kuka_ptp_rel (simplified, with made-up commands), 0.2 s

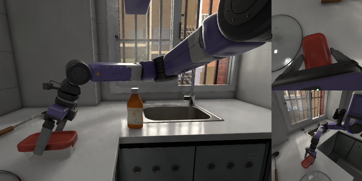R joints -5 75 -95 112 -117 68 26, 545 503 60, -2 44 -90, 100 5 0, 108. Torso joints 363. Camera 120 217 307, 98 -4 -18, -4 -100 -1

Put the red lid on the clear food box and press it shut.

PTP_REL {A1 0.07, A2 0.06, A3 0.04, A4 0.11, A5 0.07, A6 0.05, A7 0.02}
GRIP(110.0)
